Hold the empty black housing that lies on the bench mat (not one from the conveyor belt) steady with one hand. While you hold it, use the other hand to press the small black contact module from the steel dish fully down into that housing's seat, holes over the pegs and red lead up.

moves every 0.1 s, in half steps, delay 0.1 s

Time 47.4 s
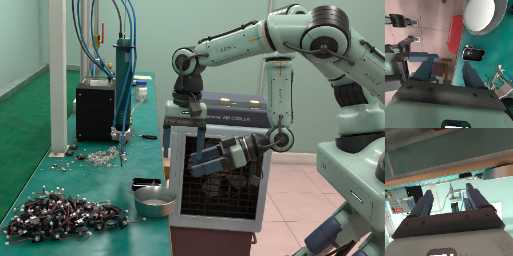C517 R509603508407538496504499400080e564510535 L502592494499600500400500497070e568511465

hold
hold
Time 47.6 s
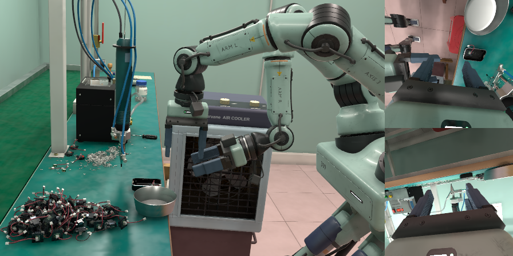C517 R509603508407538497503500400080e564510535 L502592494500600500400500497070e568511465

hold
hold
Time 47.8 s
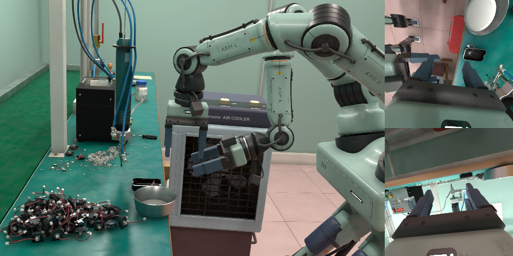C517 R509603508407538497503499400080e564510535 L502592494500600500400500497070e568511465

hold
hold
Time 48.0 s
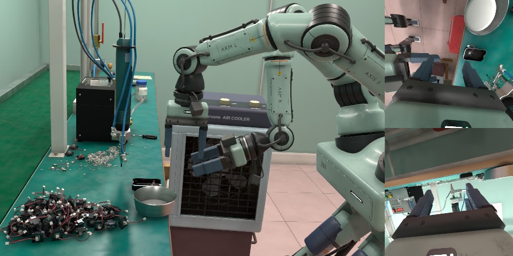C517 R509603508407538497503499400080e564510535 L502592494500600500400500497070e568511465

hold
hold
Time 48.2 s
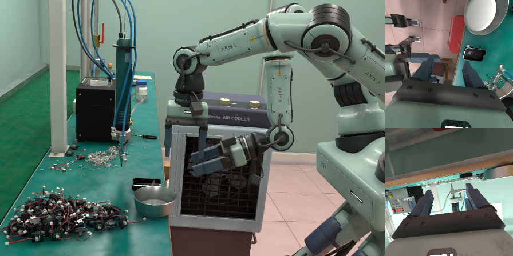C517 R509603508407538497503499400080e564510535 L502592494500600500400500497070e568511465

done
